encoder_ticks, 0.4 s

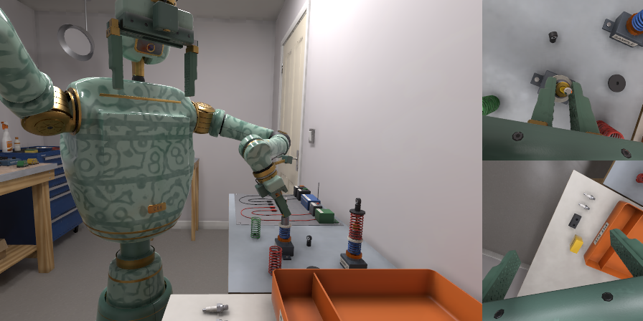R joints 134 32 -102 87 -102 127 -163, 450 -169 1304, 0 0 -100, 11 99 0, 110. L joints 72 46 -83 122 102 -138 -2, 432 260 990, 28 39 -88, 82 -57 0, 17. Torso joints 388. Base. Camera 856 -404 1242, -67 73 -13, 73 68 3
3575,2414,889,3042,886,3488,189,110,2870,2576,1107,3433,3203,478,2026,17,388,0,0,2048

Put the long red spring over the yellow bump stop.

3575,2414,889,3042,886,3488,189,110,2865,2576,1110,3434,3197,483,2019,34,388,0,0,2048
